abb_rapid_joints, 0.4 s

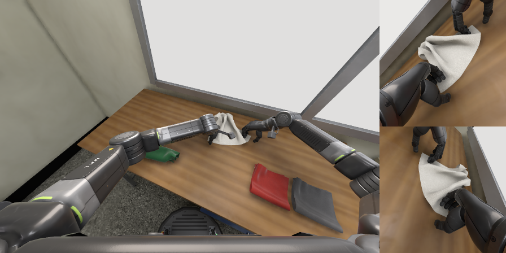R joints 45 57 -54 81 86 -55 -36, 495 -344 858, -6 -7 -100, 68 72 -9, 40, tips 15 19 124, 21 74 125, 4 74 125, -12 74 122, -27 77 109. L joints 61 0 -81 73 36 -66 47, 485 -130 858, -8 5 -100, -88 48 9, 40, tips 15 -20 124, 21 -75 125, 4 -74 125, -12 -74 121, -28 -76 109. Torso joints 356. Base. Head 0 49. Camera 73 -3 1445, 65 0 -76, 0 -100 0
T_ROB_R: MoveAbsJ [44.6,57.1,-53.5,81.3,85.5,-55.2,-35.5], vmax, fine, tool0;
T_ROB_R: g_MoveTo 40.0;
T_ROB_R: Set_thumb [15.0,19.2,124.4];
T_ROB_R: Set_index [21.3,74.1,125.0];
T_ROB_R: Set_middle [3.7,74.3,125.4];
T_ROB_R: Set_ring [-12.4,74.5,121.8];
T_ROB_R: Set_little [-27.1,76.6,109.3];
T_ROB_L: MoveAbsJ [60.5,0.3,-80.8,73.2,36.0,-66.3,47.1], vmax, fine, tool0;
T_ROB_L: g_MoveTo 39.9;
T_ROB_L: Set_thumb [14.7,-19.6,124.3];
T_ROB_L: Set_index [20.6,-74.7,125.5];
T_ROB_L: Set_middle [3.9,-74.3,125.4];
T_ROB_L: Set_ring [-12.3,-74.5,121.4];
T_ROB_L: Set_little [-27.6,-76.4,109.4];
Set_torso [356.4];
Set_base [0.0,0.0,0.0];
Set_head [-0.1,48.6];

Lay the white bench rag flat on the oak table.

T_ROB_R: MoveAbsJ [40.7,61.7,-54.3,91.7,76.3,-50.2,-15.3], vmax, fine, tool0;
T_ROB_R: g_MoveTo 40.7;
T_ROB_R: Set_thumb [15.2,19.3,124.4];
T_ROB_R: Set_index [21.3,74.0,125.0];
T_ROB_R: Set_middle [3.6,74.6,126.1];
T_ROB_R: Set_ring [-12.4,74.6,121.7];
T_ROB_R: Set_little [-27.0,76.8,109.3];
T_ROB_L: MoveAbsJ [59.6,3.5,-80.8,77.8,35.1,-67.5,48.5], vmax, fine, tool0;
T_ROB_L: Set_thumb [14.8,-19.6,124.3];
T_ROB_L: Set_index [21.6,-73.7,125.5];
T_ROB_L: Set_middle [3.9,-74.3,125.6];
T_ROB_L: Set_little [-27.5,-76.5,109.4];
Set_base [0.1,0.1,0.0];
